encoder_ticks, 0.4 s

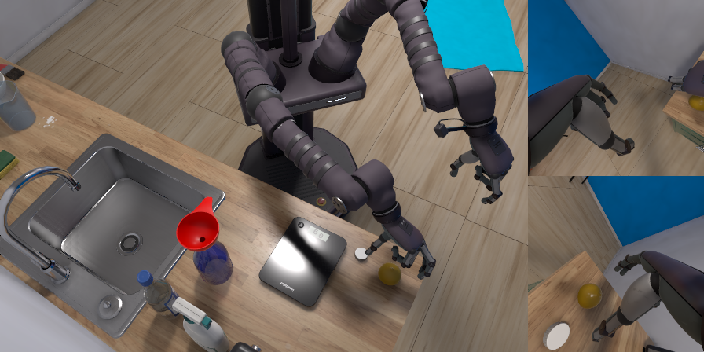R joints -4 73 35 34 128 -45 146, 838 37 81, 29 -24 -93, 63 78 0, 114, tips 15 -25 137, 24 109 141, 6 109 141, -9 32 71, -22 31 64. L joints -27 38 -26 69 -24 46 38, 759 230 231, 0 -5 -100, -93 -36 2, 50, tips 15 4 140, 15 -88 140, 7 -35 79, -9 -32 70, -23 -32 62. Torso joints 538. Camera 1186 -292 1109, -56 6 -83, 23 97 -9
2008,2873,2441,2430,3506,1537,3704,114,15,-25,137,24,109,141,6,109,141,-9,32,71,-22,31,64,1746,2482,1755,2833,1780,2569,2478,50,15,4,140,15,-88,140,7,-35,79,-9,-32,70,-23,-32,62,538

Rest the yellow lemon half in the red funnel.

2019,2884,2437,2450,3495,1564,3716,96,15,-7,140,24,97,141,6,97,141,-9,32,70,-22,31,63,1746,2482,1755,2833,1780,2569,2478,51,15,4,140,15,-88,140,7,-35,79,-9,-32,69,-23,-32,62,538
